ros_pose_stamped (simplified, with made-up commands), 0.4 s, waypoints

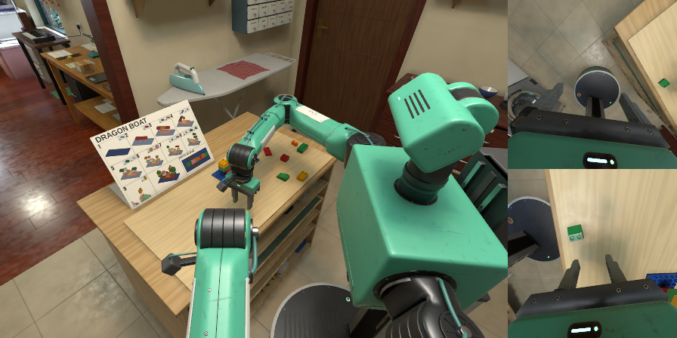R 438 -226 86, -1 0 -100, 90 -43 0, 50. L 412 176 253, 0 0 -100, 10 -99 0, 110. Base. Camera 354 414 792, 6 -76 -65, -99 -10 3
right_pose: {position: {x: 0.4384, y: -0.2258, z: 0.0862}, orientation: {x: -0.847, y: -0.532, z: 0.003, w: 0.001}}
right_gripper: {position: 0.0502}
left_pose: {position: {x: 0.4119, y: 0.1764, z: 0.2525}, orientation: {x: -0.999, y: -0.050, z: 0.001, w: 0.001}}
left_gripper: {position: 0.1100}
base: {forward: 0.0000, left: 0.0000, turn_left: 0.000}

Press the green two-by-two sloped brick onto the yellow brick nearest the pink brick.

right_pose: {position: {x: 0.4310, y: -0.1728, z: 0.0553}, orientation: {x: -0.840, y: -0.543, z: 0.003, w: 0.003}}
left_pose: {position: {x: 0.4122, y: 0.1775, z: 0.2523}, orientation: {x: -0.999, y: -0.050, z: 0.001, w: 0.000}}
base: {forward: 0.0000, left: 0.0001, turn_left: 0.000}
